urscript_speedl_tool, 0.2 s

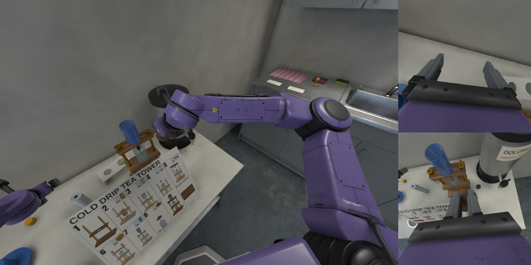R -130 334 354, -47 75 47, 70 0 71, 18. L -663 572 238, -58 64 50, 65 0 76, 94. Base. Camera 732, 0 70 71, 100 0 0

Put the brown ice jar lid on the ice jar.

speedl(in_tool([0.186, -0.113, 0.079, 0.21, 0.01, -0.21]), a=5) # right
rq_move(255) # right
speedl(in_tool([0.000, 0.000, 0.000, 0.00, 0.00, 0.00]), a=5) # left
rq_move(1) # left
set_base([0.000, 0.000, 0.00])
